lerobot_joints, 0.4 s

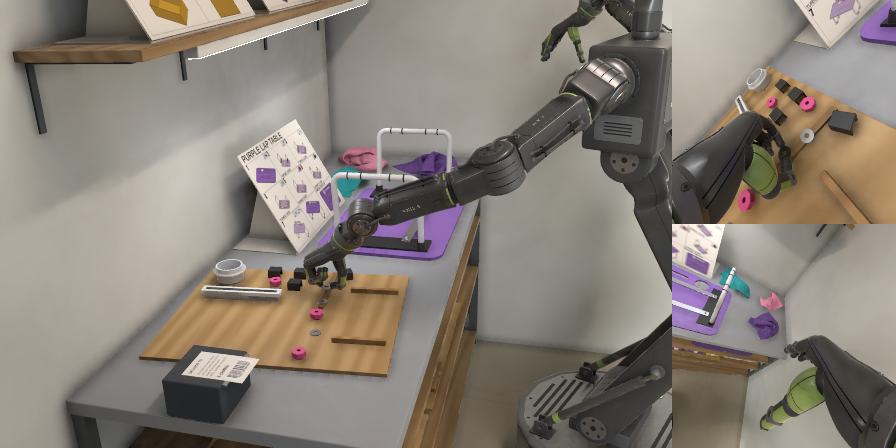R joints 51 79 -7 129 -94 103 -139, 353 -343 411, -1 0 -100, 100 -1 -1, 96, tips 15 -12 123, 21 106 124, 4 106 125, -13 107 122, -28 104 102. L joints 30 65 -40 46 96 -34 -26, 463 659 26, 1 0 -100, -97 -23 -1, 8, tips 18 -30 107, 18 -62 108, 6 -44 65, -10 -41 59, -21 -41 53. Torso joints 466. Base. Camera -486 1720 742, 61 -71 -36, -77 -64 -5
{"right_j1.pos": 50.9, "right_j2.pos": 79.1, "right_j3.pos": -6.9, "right_j4.pos": 129.1, "right_j5.pos": -93.7, "right_j6.pos": 102.8, "right_j7.pos": -139.0, "right_grip.pos": 100, "right_thumb_x.pos": 15.0, "right_thumb_y.pos": -12.1, "right_thumb_z.pos": 123.1, "right_index_x.pos": 21.1, "right_index_y.pos": 105.7, "right_index_z.pos": 124.2, "right_middle_x.pos": 4.0, "right_middle_y.pos": 106.3, "right_middle_z.pos": 125.3, "right_ring_x.pos": -12.5, "right_ring_y.pos": 106.7, "right_ring_z.pos": 121.6, "right_little_x.pos": -28.1, "right_little_y.pos": 104.4, "right_little_z.pos": 102.2, "left_j1.pos": 29.5, "left_j2.pos": 65.4, "left_j3.pos": -40.1, "left_j4.pos": 45.7, "left_j5.pos": 96.0, "left_j6.pos": -34.2, "left_j7.pos": -25.6, "left_grip.pos": 9, "left_thumb_x.pos": 18.0, "left_thumb_y.pos": -29.7, "left_thumb_z.pos": 106.8, "left_index_x.pos": 17.9, "left_index_y.pos": -62.5, "left_index_z.pos": 108.1, "left_middle_x.pos": 6.4, "left_middle_y.pos": -43.8, "left_middle_z.pos": 65.3, "left_ring_x.pos": -9.6, "left_ring_y.pos": -40.6, "left_ring_z.pos": 58.6, "left_little_x.pos": -21.4, "left_little_y.pos": -40.5, "left_little_z.pos": 52.9, "t1.pos": 465.9, "forward.pos": 0.0, "left.pos": 0.0, "turn_left.pos": 0.0}

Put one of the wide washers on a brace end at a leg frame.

{"right_j1.pos": 50.8, "right_j2.pos": 79.1, "right_j3.pos": -6.9, "right_j4.pos": 129.1, "right_j5.pos": -93.7, "right_j6.pos": 102.7, "right_j7.pos": -139.1, "right_grip.pos": 100, "right_thumb_x.pos": 14.9, "right_thumb_y.pos": -12.0, "right_thumb_z.pos": 123.1, "right_index_x.pos": 21.1, "right_index_y.pos": 105.6, "right_index_z.pos": 124.3, "right_middle_x.pos": 3.9, "right_middle_y.pos": 106.3, "right_middle_z.pos": 125.3, "right_ring_x.pos": -12.6, "right_ring_y.pos": 106.7, "right_ring_z.pos": 121.6, "right_little_x.pos": -28.2, "right_little_y.pos": 104.3, "right_little_z.pos": 102.2, "left_j1.pos": 28.7, "left_j2.pos": 75.4, "left_j3.pos": -42.5, "left_j4.pos": 65.2, "left_j5.pos": 87.5, "left_j6.pos": -35.6, "left_j7.pos": -5.9, "left_grip.pos": 0, "left_thumb_x.pos": 17.5, "left_thumb_y.pos": -31.5, "left_thumb_z.pos": 105.0, "left_index_x.pos": 18.7, "left_index_y.pos": -57.6, "left_index_z.pos": 106.0, "left_middle_x.pos": 6.4, "left_middle_y.pos": -44.9, "left_middle_z.pos": 64.7, "left_ring_x.pos": -10.6, "left_ring_y.pos": -41.4, "left_ring_z.pos": 57.8, "left_little_x.pos": -21.1, "left_little_y.pos": -40.5, "left_little_z.pos": 52.8, "t1.pos": 465.9, "forward.pos": 0.1, "left.pos": 0.0, "turn_left.pos": 0.0}
